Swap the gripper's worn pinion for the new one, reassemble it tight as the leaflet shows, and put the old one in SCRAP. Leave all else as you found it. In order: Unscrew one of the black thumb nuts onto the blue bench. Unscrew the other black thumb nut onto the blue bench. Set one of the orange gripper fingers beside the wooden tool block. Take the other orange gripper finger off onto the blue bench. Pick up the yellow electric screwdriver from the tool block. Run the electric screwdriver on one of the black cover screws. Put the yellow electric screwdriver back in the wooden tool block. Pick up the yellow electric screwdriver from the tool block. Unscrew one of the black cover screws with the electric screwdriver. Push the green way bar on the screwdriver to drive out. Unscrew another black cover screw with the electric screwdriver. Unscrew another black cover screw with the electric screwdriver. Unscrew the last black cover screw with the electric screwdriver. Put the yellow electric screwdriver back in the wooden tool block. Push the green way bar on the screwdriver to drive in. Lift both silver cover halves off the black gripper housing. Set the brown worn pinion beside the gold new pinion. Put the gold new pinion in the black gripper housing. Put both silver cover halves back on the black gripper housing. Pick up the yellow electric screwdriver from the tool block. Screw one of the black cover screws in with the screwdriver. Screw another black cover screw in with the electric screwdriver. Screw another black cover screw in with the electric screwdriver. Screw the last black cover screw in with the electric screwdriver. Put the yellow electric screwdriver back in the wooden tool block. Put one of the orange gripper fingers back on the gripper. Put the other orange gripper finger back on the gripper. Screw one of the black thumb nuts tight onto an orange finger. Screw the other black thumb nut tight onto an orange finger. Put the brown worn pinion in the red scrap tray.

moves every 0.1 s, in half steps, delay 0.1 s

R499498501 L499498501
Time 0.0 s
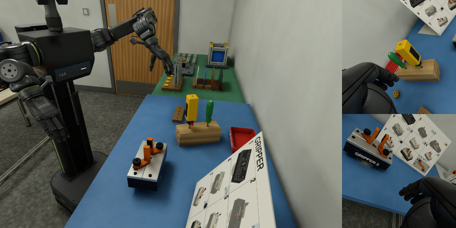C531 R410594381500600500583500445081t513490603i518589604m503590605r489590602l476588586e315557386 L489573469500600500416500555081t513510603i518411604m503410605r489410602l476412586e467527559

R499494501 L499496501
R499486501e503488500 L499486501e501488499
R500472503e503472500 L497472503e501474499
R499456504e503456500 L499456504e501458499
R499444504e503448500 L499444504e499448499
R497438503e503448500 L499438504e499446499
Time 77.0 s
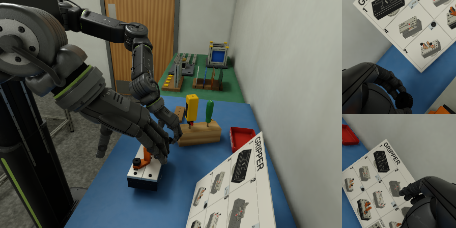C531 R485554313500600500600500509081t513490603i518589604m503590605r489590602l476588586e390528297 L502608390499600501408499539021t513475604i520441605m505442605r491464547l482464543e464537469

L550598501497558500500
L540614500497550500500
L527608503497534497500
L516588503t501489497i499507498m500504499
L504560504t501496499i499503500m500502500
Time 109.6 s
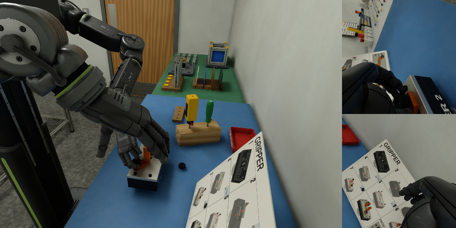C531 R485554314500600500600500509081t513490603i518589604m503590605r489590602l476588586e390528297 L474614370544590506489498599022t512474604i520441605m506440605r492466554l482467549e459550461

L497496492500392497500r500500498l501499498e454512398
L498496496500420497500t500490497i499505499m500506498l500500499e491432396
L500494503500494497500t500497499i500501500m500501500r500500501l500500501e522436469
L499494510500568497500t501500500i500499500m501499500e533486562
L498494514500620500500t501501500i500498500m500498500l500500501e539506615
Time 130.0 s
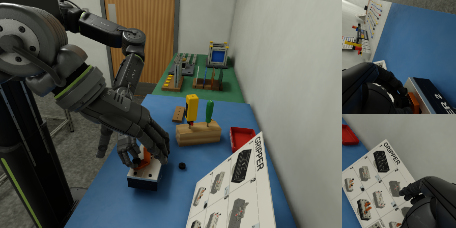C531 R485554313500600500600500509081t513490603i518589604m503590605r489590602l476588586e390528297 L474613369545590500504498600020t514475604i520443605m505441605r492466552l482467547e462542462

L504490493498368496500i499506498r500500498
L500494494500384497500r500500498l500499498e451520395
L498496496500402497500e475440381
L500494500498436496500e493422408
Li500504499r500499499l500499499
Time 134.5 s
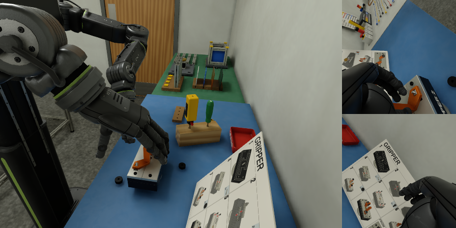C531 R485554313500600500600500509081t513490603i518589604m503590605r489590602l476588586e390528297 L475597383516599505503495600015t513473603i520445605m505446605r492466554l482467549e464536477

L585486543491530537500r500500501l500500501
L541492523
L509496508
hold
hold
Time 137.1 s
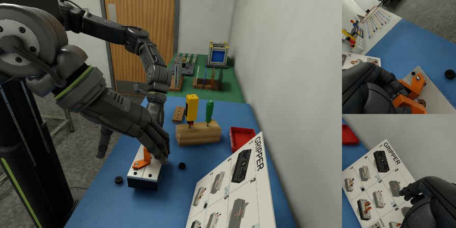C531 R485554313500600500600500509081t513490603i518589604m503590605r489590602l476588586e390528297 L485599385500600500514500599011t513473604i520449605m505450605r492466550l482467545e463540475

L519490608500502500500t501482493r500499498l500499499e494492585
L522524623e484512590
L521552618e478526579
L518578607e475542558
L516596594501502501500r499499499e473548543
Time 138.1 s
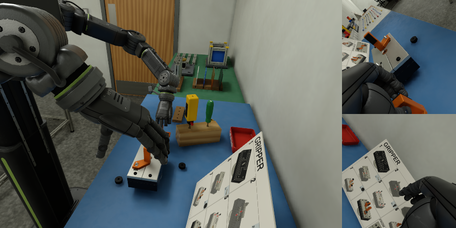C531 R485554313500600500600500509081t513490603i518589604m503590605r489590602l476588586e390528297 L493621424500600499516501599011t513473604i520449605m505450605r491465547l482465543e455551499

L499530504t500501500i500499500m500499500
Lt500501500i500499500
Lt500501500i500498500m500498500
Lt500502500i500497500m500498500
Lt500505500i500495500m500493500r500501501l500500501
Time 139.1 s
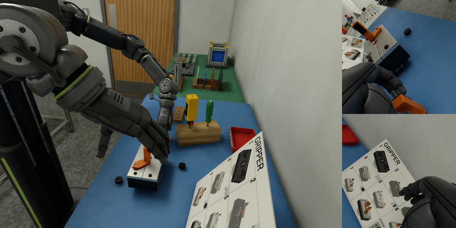C531 R485554313500600500600500509081t513490603i518589604m503590605r489590602l476588586e390528297 L493627425500600500516500599026t513480604i520442605m506441605r491466552l482467547e454553498

L497494503
L497470503r500500502
L497444500t500498500i500501500m500502500r500500502l500500501
L497426492t500496499m500503499
L492422476t500499500m500502500r500500501
L487424446t500495499i499502500m500503499e524462479
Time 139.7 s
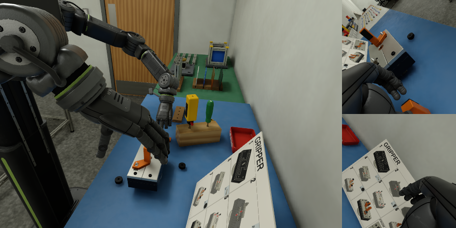C531 R485554313500600500600500509081t513490603i518589604m503590605r489590602l476588586e390528297 L493620424500600500516500599023t513479604i520443605m506443605r491466555l482468550e455549501

L479426412t501489497i499505499m499505498r500500498l500500498e530466451
L477428391t500499500i500501500m500501500r500500501l500499500e534468429
L473432383t500504501i500499500m500498501r500500501e529468422
L474436388500500500500t499507502l500500501
L475444392
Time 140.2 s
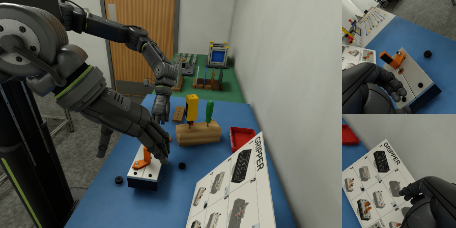C531 R485554313500600500600500509081t513490603i518589604m503590605r489590602l476588586e390528297 L489604406500600500516500599017t513474603i520445605m505445605r492466555l482467550e461542491

L473456383i500499501
L471468376
L477480405
L486490450
hold
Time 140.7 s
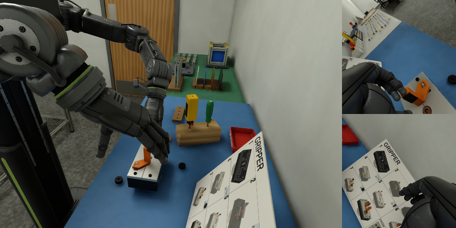C531 R485554313500600500600500509081t513490603i518589604m503590605r489590602l476588586e390528297 L484595380499600501517500599022t512478604i520443606m505444605r492466556l482467550e464538471

hold
hold
hold
hold
hold
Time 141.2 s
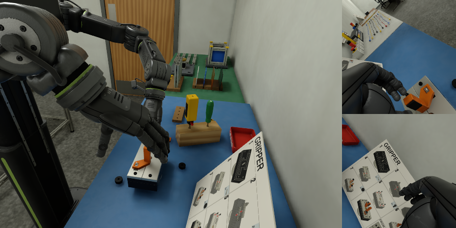C531 R485554314500600500600500509081t513490603i518589604m503590605r489590602l476588586e390528297 L483595378500600500516500599022t512478604i520443606m505444605r492466556l482467550e464538469

hold
hold
hold
L497518489500506500500
L496536478500510500500
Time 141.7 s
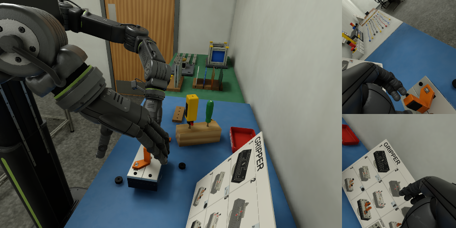C531 R485554313500600500600500509081t513490603i518589604m503590605r489590602l476588586e390528297 L483595378500600500516500599022t512478604i520443606m505444605r492466556l482467550e463539469

L496546475e489524453
L497544482501506499500t500497500i500504499m500502500
L498538493t500495500i500506499m500505500
L499530501i500506500
L497518503499500499500t500496500m500505500
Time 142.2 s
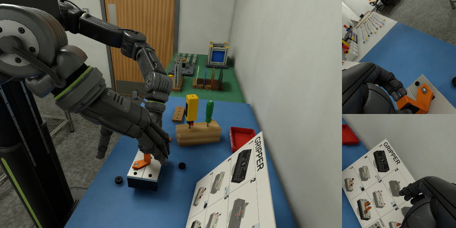C531 R485554313500600500600500509081t513490603i518589604m503590605r489590602l476588586e390528297 L483603374500600501522499598017t512476604i520446605m505446605r492466556l482467550e461543462

Lt501500500i500499500m500503500
Lt501492498i500503499m500503499r500500499l501500499
Lt502484495i499507497m499506497r500500497l501500498
Lt502479492i499510496m499508495
Lm499509496l501500498
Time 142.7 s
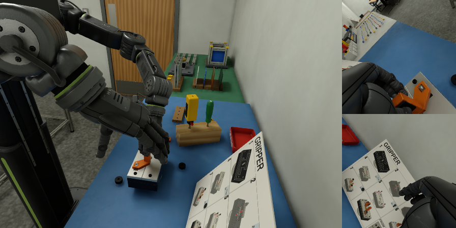C531 R485554313500600500600500509081t513490603i518589604m503590605r489590602l476588586e390528297 L483606374500600500522500598012t513473604i520449605m505449605r492466554l482467549e461544461

Li498510497m500509496r500500498l501500498
Lm500510496r500500498
Lr500500498l500500498
hold
Lr500500498l500500498
L499498504
hold
Lr500499498l500499499
hold
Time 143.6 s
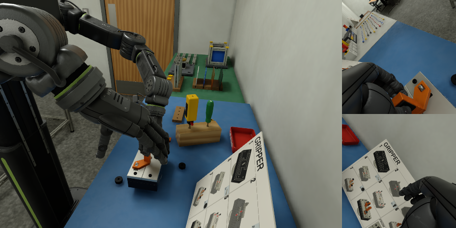C531 R485554313500600500600500509081t513490603i518589604m503590605r489590602l476588586e390528297 L483606374500600500522500598011t513473604i519449605m506449605r492467549l482467544e461544462

hold
L497468503
L496442502
L487428494
L469440481500498500500
L438468456500496500500e502476470
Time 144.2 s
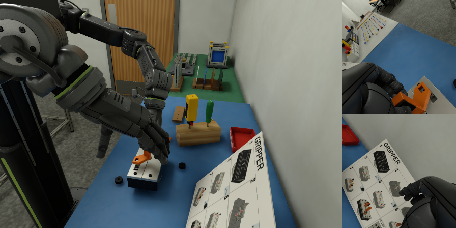C531 R485554313500600500600500509081t513490603i518589604m503590605r489590602l476588586e390528297 L483599373500600500522500598011t513472604i519449605m506449605r492466548l482466544e462541463

L412496433500496500500e493488451
L397518420499496501500
L402530421499494501500e473530434
L417552434e463560443
L436574451499496499500t501481493r500499499l500499499e453584450
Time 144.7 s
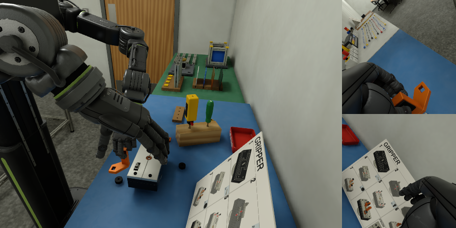C531 R485554313500600500600500509081t513490603i518589604m503590605r489590602l476588586e390528297 L466598359500600501518499598011t513472604i519449605m506449605r492466548l482466544e461539454

L460600473e447592463
L480616490499498499500e446584471
L492610501e455564476
L497588503t501486495i499508497m499508496r500499500
L499558504t500495499i500503499m500503499
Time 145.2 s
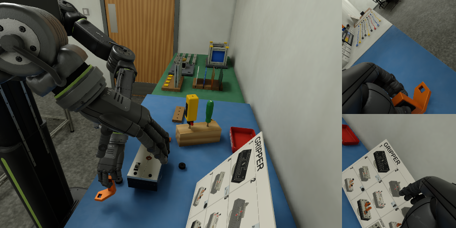C531 R485554313500600500600500509081t513490603i518589604m503590605r489590602l476588586e390528297 L458619352500600500517500599011t512472604i519449605m506449605r492465547l482465543e450556445

L499534504t500501500i500499500m500499500r500501500
L499516504t500501500i500498500r500501500
Lt500501500i500498500m500498500
Lt500502500i500497500m500498500
Lt500505500i500494500m500494500r500500501l500500501
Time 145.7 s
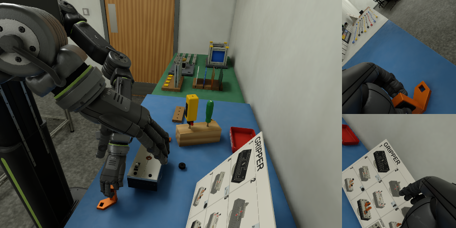C531 R485554313500600500600500509081t513490603i518589604m503590605r489590602l476588586e390528297 L458627352500600500516500599015t512475604i520447605m505447605r492465547l482465543e447560444

Lr500500503
Lr500501503l500501503
Lr500501505l501503504
Ll501502505
Lr499500503
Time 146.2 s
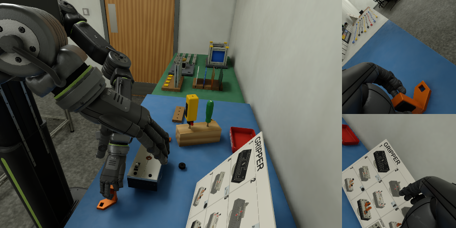C531 R485554313500600500600500509081t513490603i518589604m503590605r489590602l476588586e390528297 L458627352500600500516500599026t512480604i520441605m505442605r492466551l482467546e447560444

Lr499500503l500500502
Ri499500500m500494500r500499500 Lr500500502
Ri498500500m500472495r500483501l501493503 Ll500500501
Ri496500500m501453477r501456489l503469505
Ri496500500m502458464r502447464l506449488
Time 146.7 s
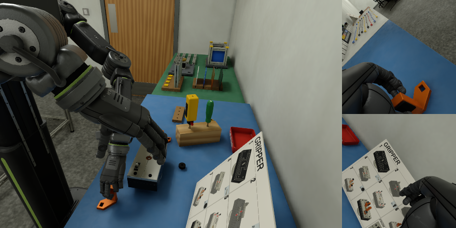C531 R485554313500600500600500509072t513490603i516589604m503560598r490568602l478576590e390528297 L458627352500600500516500599026t512480604i520441605m505441605r492466555l482468550e447560444

Rm502477467r502465455l505455464
Rm501493482r501488469l505479461
Rl501497477
Rm500500495r500500498l500501493
Rr500500498l500500498 L497494503
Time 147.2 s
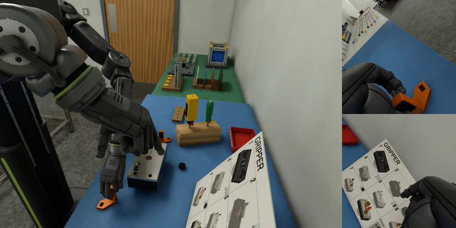C531 R485554313500600500600500509060t513489603i513588604m505537565r491533559l483533552e390528297 L458627352500600500516500599026t512480604i520441605m505441605r492466555l482468550e447560444

L497470503
Rr500500498 L499444504t501503500i500497500m500497500
L506426511t501508500i500492500m500492500
L515422522500498500500t500513500i500487500m500487500
Rr500501499 L537424546500494500500t500513500i500487500m500487500e541462550
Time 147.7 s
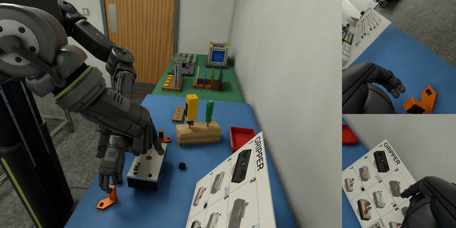C531 R485554313500600500600500509060t513489603i513588604m505537562r492533556l482533550e390528297 L458618353501600500516500599036t513485604i520436605m505436605r492466555l482468550e450557446

L558428570500490500500i500492500e545460570
L575432588501488501500e542460583
L579432594500488503500e535464584
L581432596500488503500e529464582
L579432594500488500500
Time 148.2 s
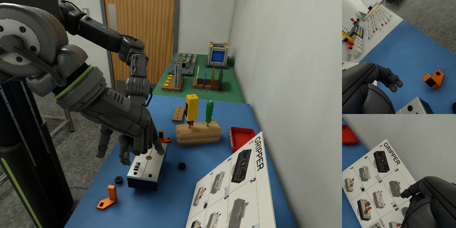C531 R485554314500600500600500509060t513489603i513588604m505537562r492534556l482533550e390528297 L472602369500600500509500600058t513496604i520426606m506425605r492466555l482468550e459548462

L579432594500488500500
L581432593501488501500
L581432593501488501500
L582432594501488501500
L579432594500488500500
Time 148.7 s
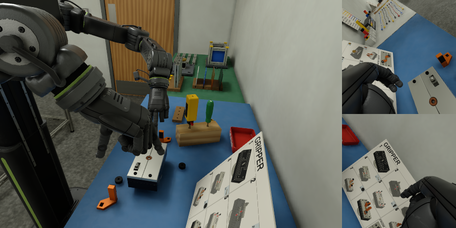C531 R485554313500600500600500509060t513489603i513588604m505537562r492534556l482533550e390528297 L490588389500600500499500600058t513496604i520426606m505425605r492466555l482468550e463541479

L579434594500488500500e502466549
L579444594500488500500e501468541
L581456593500488500500e499472534
L582476597500486500500
L587490601500486500500
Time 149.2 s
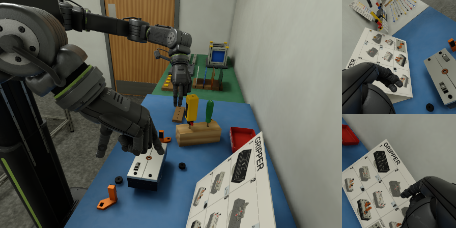C531 R485554313500600500600500509060t513489603i513588604m505537562r492534556l482533550e390528297 L508575409500600500490500600058t513496604i520426606m506425605r492466555l482468550e463534491

L588508605501486499500
L584516598501486499500
L557516569
L528508535500494500500
hold
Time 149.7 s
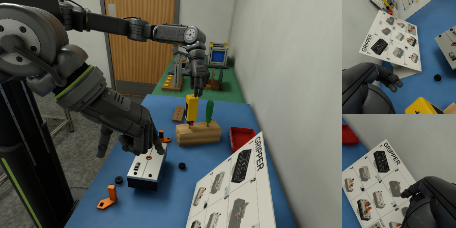C531 R485554314500600500600500509060t513489603i513588604m505537562r492534556l482533550e390528297 L525577428500600500481500598058t513496604i520426606m506425605r492466555l482468550e462534494

hold
hold
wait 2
Lt500501500i500499500
Lt500504500i500495500m500498500r500501504l500500501
Lt500509500i499490500m499493500r499499521l501502512
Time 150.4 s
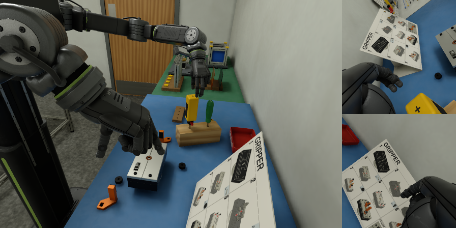C531 R485554313500600500600500509060t513489603i513588604m505537562r492534556l482533550e390528297 L526577429500600500480500598059t513496604i520425606m506425605r492466555l482468550e462534494

Lt500512499i498488499m498488500r497478542l499492532
Lt500510499i498491499m498488500r497448541l495464539
Lt500506499r499449523l493447523
Lr500469505
Lr501486498l499479495
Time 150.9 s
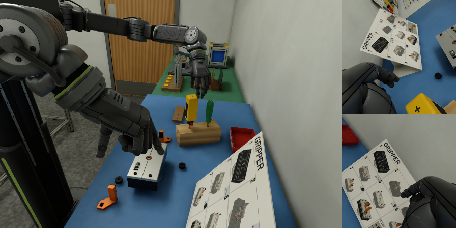C531 R485554313500600500600500509060t513489603i513588604m505537562r492534556l482533550e390528297 L526577429500600500480500598081t513510603i518412605m503412606r489424604l478436592e462534494

Lr500493499l500492497
L490508505501498499500t500495501i500505500m500505499r500504499l501506503
L478526510501496499500t500490501i500511500m500511499r500511500l500507503
L472542513501496499500t500487501i500510500m500512500r500511500l500504502
L477546511t500495500i500506499m500506501r500504500l500502501
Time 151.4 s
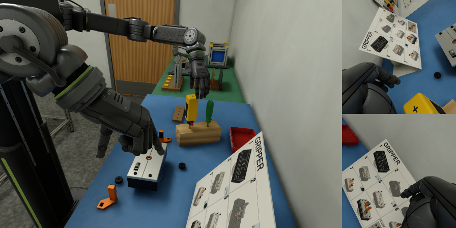C531 R485554313500600500600500509060t513489603i513588604m505537562r492534556l482533550e390528297 L524580429500600501479500598070t513503605i517422607m503419605r490420602l477423591e461536497

L486546506500498500500t500496500i500500499m500505500r500504500e493518505
L495544503t500496500i500501500m500502500e501512493
L497544503t500485500i500507500m500505500e501514490
L497544503t500497500i500502500m500501500e499518489
L496540502t500489500i500507500m500505500r500507500l500507501e498522487
